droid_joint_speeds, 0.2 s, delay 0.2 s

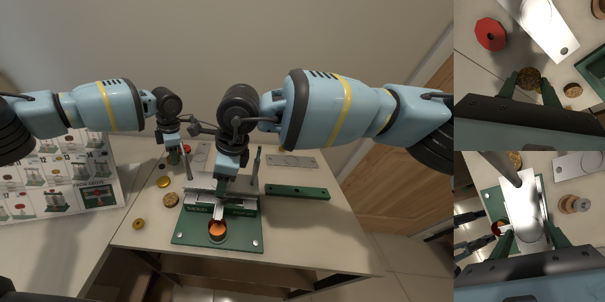R joints 130 13 -94 98 -78 77 -4, 446 43 122, 0 17 -99, 100 -1 0, 68. L joints 129 32 -109 80 100 -87 -15, 579 239 60, -7 12 -99, -87 -49 0, 46. Torso joints 399. Base. Head 5 42. Camera 200 7 450, 74 7 -67, 9 -100 0

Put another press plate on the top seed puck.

[0.07, -0.09, 0.08, -0.50, 0.16, 0.21, -0.38, 0.38, -0.03, -0.01, -0.01, -0.02, 0.00, 0.01, -0.01, 0.61, 0.007, 0.000, 0.000, 0.00, 0.00, 0.00]
